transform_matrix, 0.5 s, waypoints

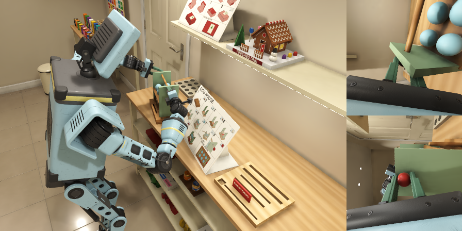R 502 141 228, 16 99 0, 25 -4 -97, 27. L 534 372 231, 89 -18 -42, -41 7 -91, 24. Base. Camera -22 -1081 999, 33 74 -58, 92 -40 1
right matrix: 0.955 0.249 0.161 0.502 -0.155 -0.040 0.987 0.141 0.252 -0.968 0.001 0.228; gripper: 0.027
left matrix: -0.191 -0.415 0.890 0.534 -0.981 0.070 -0.179 0.372 0.012 -0.907 -0.420 0.231; gripper: 0.024
base: 0.000 0.000 0.000

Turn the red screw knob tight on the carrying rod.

right matrix: 0.619 -0.769 0.162 0.502 -0.101 0.126 0.987 0.141 -0.779 -0.627 0.000 0.227; gripper: 0.017
left matrix: -0.192 -0.414 0.890 0.534 -0.981 0.069 -0.180 0.371 0.013 -0.908 -0.419 0.231; gripper: 0.000
